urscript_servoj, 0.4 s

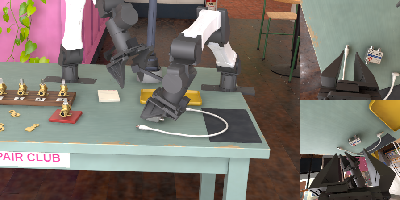R joints 38 12 98 39 80 -5, 370 -28 909, 30 45 -84, -73 67 10, 75. L joints 19 55 48 76 65 91, 488 30 851, -13 -41 -90, -95 31 -1, 34. Camera 1857 145 1390, -94 -7 -34, -9 100 3
servoj([0.6554, 0.2008, 1.7075, 0.6893, 1.3924, -0.0926]) # right
rq_move(0) # right
servoj([0.3372, 0.9568, 0.8445, 1.3228, 1.1258, 1.5966]) # left
rq_move(141) # left

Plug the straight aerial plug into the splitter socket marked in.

servoj([0.7356, 0.2702, 1.8112, 0.3932, 1.3060, -0.2916]) # right
servoj([0.3257, 1.0053, 0.7853, 1.3229, 1.0849, 1.5934]) # left
